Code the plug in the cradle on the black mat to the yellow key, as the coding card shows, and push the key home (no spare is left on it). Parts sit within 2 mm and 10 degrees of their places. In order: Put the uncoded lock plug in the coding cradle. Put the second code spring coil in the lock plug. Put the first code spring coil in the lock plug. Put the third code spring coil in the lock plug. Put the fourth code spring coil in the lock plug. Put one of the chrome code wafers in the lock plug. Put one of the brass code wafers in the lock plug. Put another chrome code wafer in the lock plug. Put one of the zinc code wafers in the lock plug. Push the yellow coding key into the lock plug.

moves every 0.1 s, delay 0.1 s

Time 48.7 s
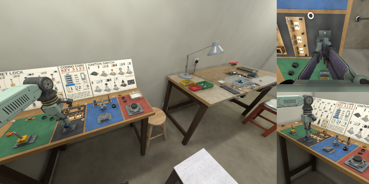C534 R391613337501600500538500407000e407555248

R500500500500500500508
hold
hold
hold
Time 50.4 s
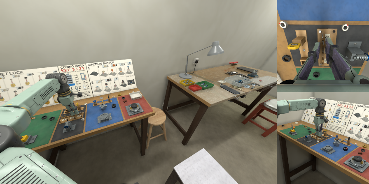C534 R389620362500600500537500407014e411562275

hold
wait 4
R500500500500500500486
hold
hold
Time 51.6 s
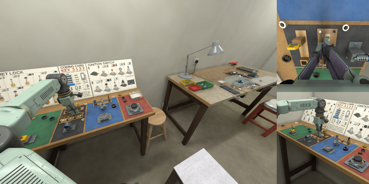C534 R389620362500600500537500407001e410562274

hold
hold
hold
R500495500
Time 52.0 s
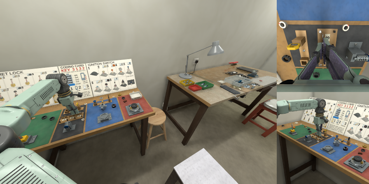C534 R389620362500600500537500407000e410562274

R500490499
R500483494
R501478486
R502481473500502500500
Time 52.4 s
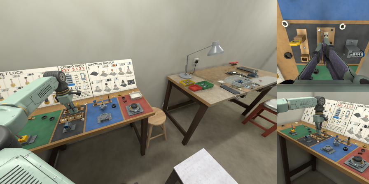C534 R389614360500600500537500407000e411560273

R502487461499503500500
R501492458499503499500
R502495460
R503499467500501499500e498493467
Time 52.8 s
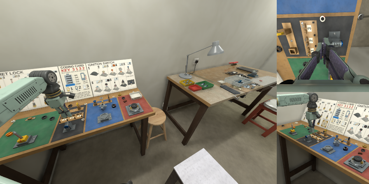C534 R390609344499600500533500406000e408555258

R503501474
R502502482
R501502488
R501501495
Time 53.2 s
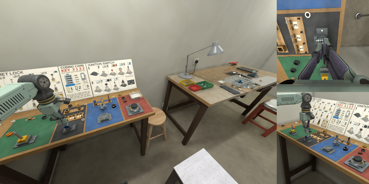C534 R391609334500600500533500406000e408553246

hold
hold
hold
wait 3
R500503500500500501500
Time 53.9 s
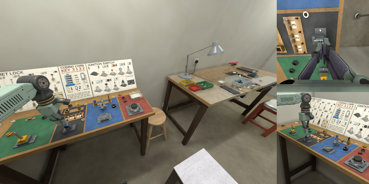C534 R391610334500600500533500406000e408553245

R500505500500500502500
hold
hold
hold
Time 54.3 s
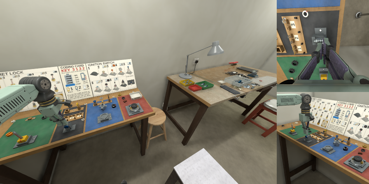C534 R391611334498600500533501406000e408553244

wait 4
R500502500
R500503500
R500504500
R500505500
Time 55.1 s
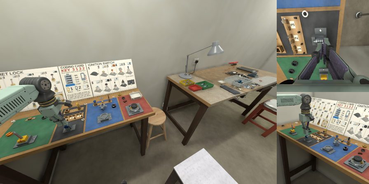C534 R391612334498600500533501406000e408553244

hold
hold
hold
hold
hold
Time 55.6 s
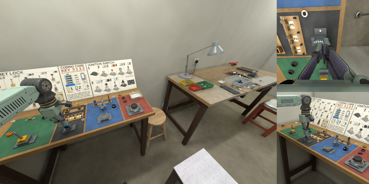C534 R391613334498600500533501406000e407554244

R500500500500500500510
R500500500500500500508
hold
hold
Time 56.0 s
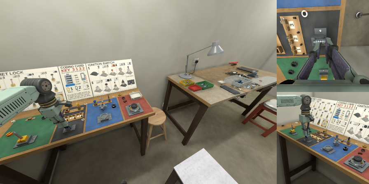C534 R391613334498600500533501406014e407554244

hold
R492496507
R482493515500499500500
R471496524500498499500
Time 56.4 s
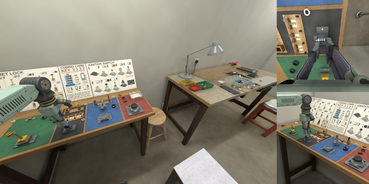C534 R389611336498600500533501406014e407554246

R463500531500497499500
R464505531
R468510529500499500500
R477514522500499501500
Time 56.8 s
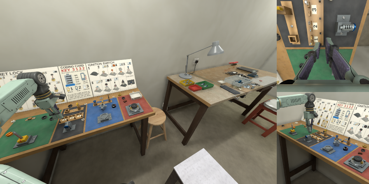C534 R374612348501600499536499407014e408558263

R485517515
R492515508
R497512503501500501500
R499507501
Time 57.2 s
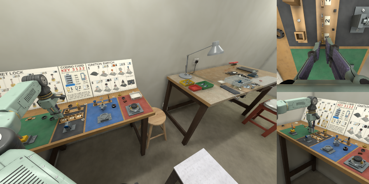C534 R369619354501600499537499407014e410564274

hold
hold
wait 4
R500500500500500500486
hold
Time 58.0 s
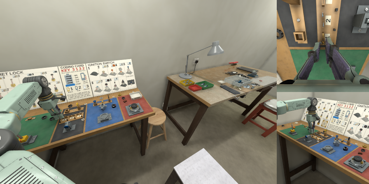C534 R368620354500600500537500407014e409564274

hold
hold
hold
hold
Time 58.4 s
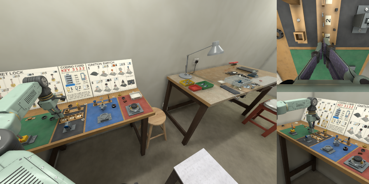C534 R368620354500600500537500407001e409564274

hold
hold
hold
hold
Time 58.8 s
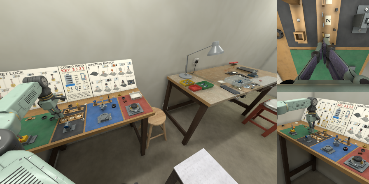C534 R368620354500600500537500407000e409564274

R500495500
R501490499
R505483496
R510479491
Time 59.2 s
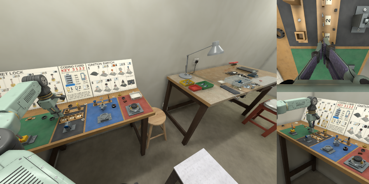C534 R368618354500600500537500407000e410563273

R521481482500501500500
R531487474500503499500
R533492472499503499500
R531494474499502499500
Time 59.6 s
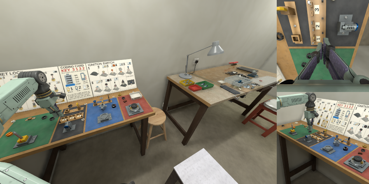C534 R377610347499600500535501406000e408557262

R526498478
R519501482500501498500
R513503487
R509502491
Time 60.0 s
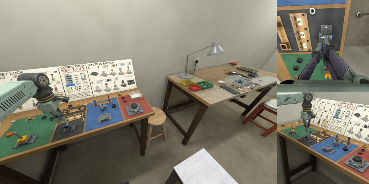C534 R388609337499600500533500405000e407554248

R505501496
hold
hold
hold
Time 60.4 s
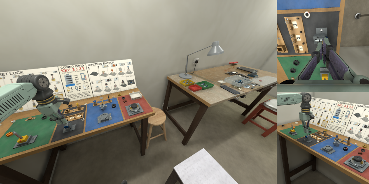C534 R391609334500600500532500405000e407553246

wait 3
R499503500501500500500
R499505500
R499504500501500499500
hold
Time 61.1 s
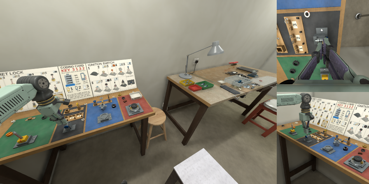C534 R391610334500600501532501405000e407554245

hold
hold
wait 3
R501500500500500501500
R501500500499500502500
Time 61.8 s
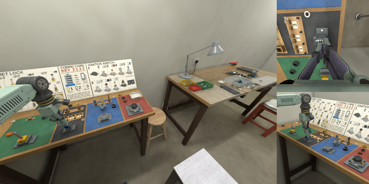C534 R390611334501600501533501405000e407555245

hold
hold
hold
hold
hold
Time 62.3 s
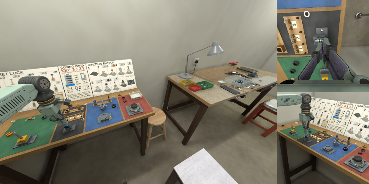C534 R391611334500600501532501405000e407554245

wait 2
R500501500
R500503500
R500505500
R500505500
R500503500
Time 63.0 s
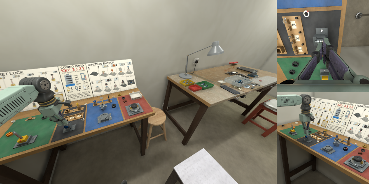C534 R391612334500600501532501405000e407555245

hold
hold
hold
hold
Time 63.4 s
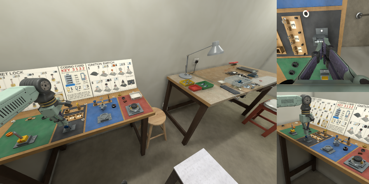C534 R391613334500600501533501405000e407555245

R500500500500500500510
R500499500500500500508
hold
hold
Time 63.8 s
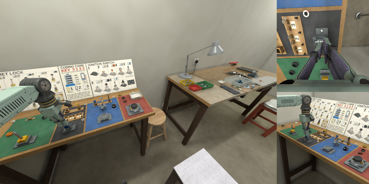C534 R391613334500600501533501405009e407555245

hold
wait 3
R500500500500500500493
R500500500500500500493
R500500500500500500493
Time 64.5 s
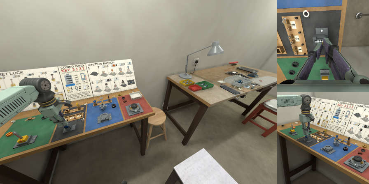C534 R391613334500600501532501405010e407555245

hold
hold
hold
hold
